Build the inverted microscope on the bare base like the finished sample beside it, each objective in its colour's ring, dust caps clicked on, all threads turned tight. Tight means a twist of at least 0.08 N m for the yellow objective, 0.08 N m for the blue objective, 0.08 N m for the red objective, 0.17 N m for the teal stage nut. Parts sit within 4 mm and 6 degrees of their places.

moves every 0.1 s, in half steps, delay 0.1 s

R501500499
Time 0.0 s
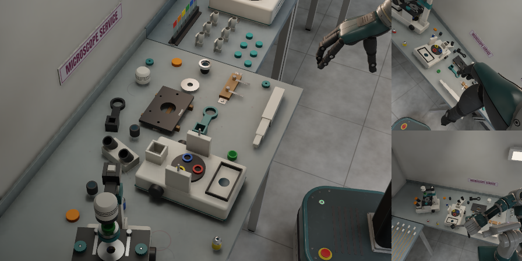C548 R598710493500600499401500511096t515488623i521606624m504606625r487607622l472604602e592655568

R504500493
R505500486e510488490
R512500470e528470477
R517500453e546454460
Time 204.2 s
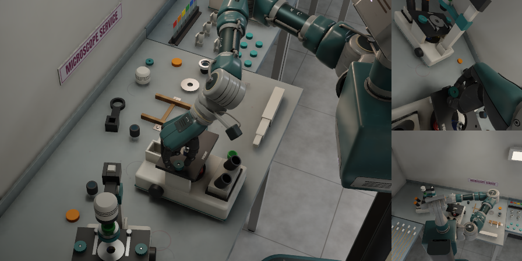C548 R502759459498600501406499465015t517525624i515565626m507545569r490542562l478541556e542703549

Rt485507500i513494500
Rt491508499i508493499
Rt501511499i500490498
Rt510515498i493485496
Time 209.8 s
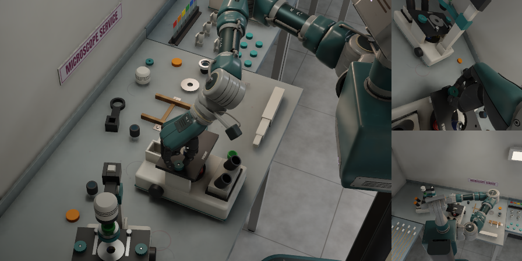C548 R502759459498600501406499465010t517528625i516562626m507545569r490542562l478541556e542703549

Rt494498500i506502500
Rt487502500i511498500
Rt485506500i514495500
Rt490508499i510493499
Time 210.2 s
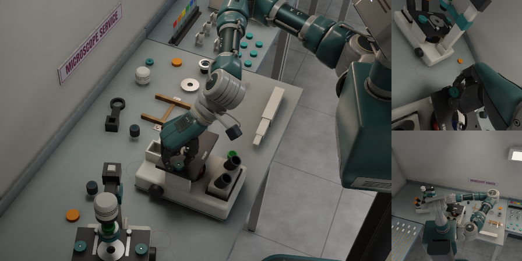C548 R502759459498600501406499465015t511526625i522565626m507545569r490542562l478541556e542703549

Rt499510499i502491498
Rt508514498i494486496
Rt513516497i491483495
Rt515511498i492486495
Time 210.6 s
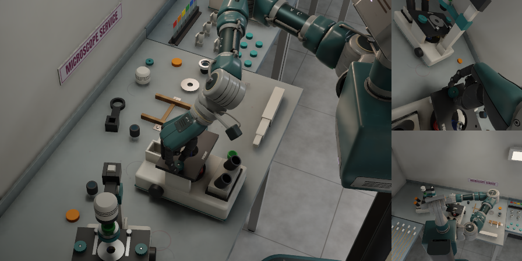C548 R502759459498600501406499465002t503534624i530557625m507545569r490542562l478541556e542703549

hold
Rt514512497i492486494
Rt514514495
Rt514516495i493485493
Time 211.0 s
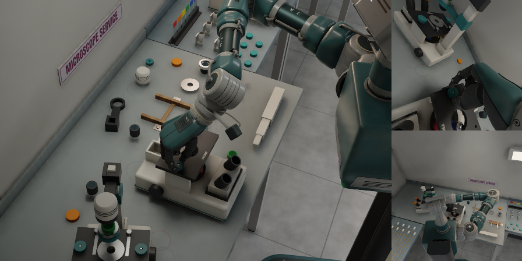C548 R502759459498600501406498465004t506532625i527557626m506545569r490542562l478541556e542703549

Rt514517494
Rt513519493i495483492
Rt512520493
Ri499481493
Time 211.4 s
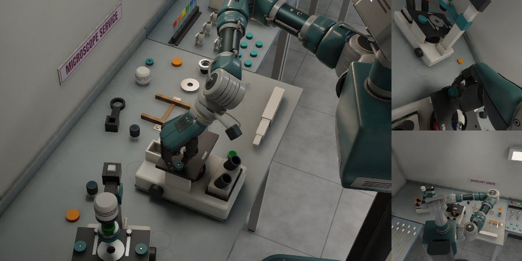C548 R502759459498600501406498465009t512529625i520561626m506545569r490542562l478541556e542703549

Rt503501500i498500500
Rt502498500i499503500
Rt501496499i500504499
Rt497498499i504502499
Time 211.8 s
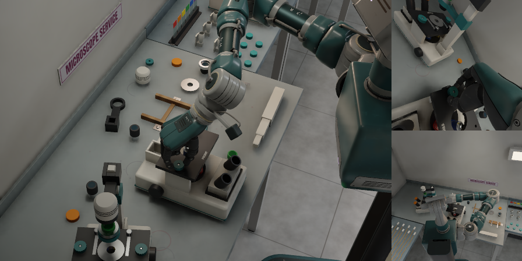C548 R502759459498600501406498465012t517527625i515564626m507545569r490542562l478541556e542703549

Rt490500500i509500500
Rt485505500i513496500
Rt486507500i512493500
Rt495509499i505492499
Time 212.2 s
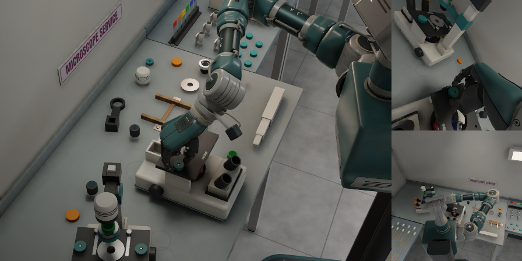C548 R502759459498600501406499465014t508526625i525565626m506545569r490542562l478541556e542703549

Rt505512499i497488498
Rt512516497i491484495
Rt515511498
Rt515511498
